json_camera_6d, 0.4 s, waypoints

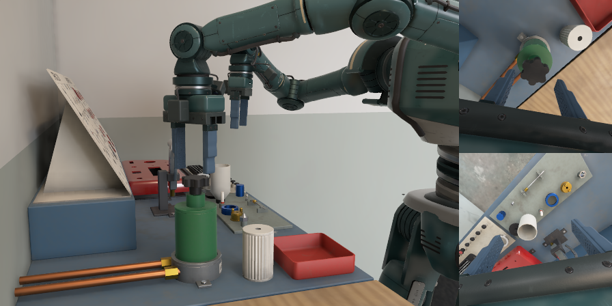R 26 -82 1178, -4 99 14, -21 13 -97, 110. L -63 20 765, 0 99 14, 74 9 -67, 64. Base. Camera 1216, 0 -99 -15
{"right": {"position": [0.026, -0.082, 1.178], "rotation": [0.976, 0.072, -0.206, -0.214, 0.126, -0.969], "gripper": 0.110}, "left": {"position": [-0.063, 0.020, 0.765], "rotation": [0.676, -0.103, 0.730, 0.737, 0.093, -0.669], "gripper": 0.064}, "base": [0.000, 0.000, 0.000]}

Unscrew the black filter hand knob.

{"right": {"position": [-0.070, -0.081, 1.067], "rotation": [0.976, 0.045, 0.215, 0.208, 0.129, -0.970], "gripper": 0.110}, "left": {"position": [-0.063, 0.019, 0.765], "rotation": [0.676, -0.104, 0.730, 0.737, 0.094, -0.669], "gripper": 0.064}, "base": [0.000, 0.000, 0.000]}
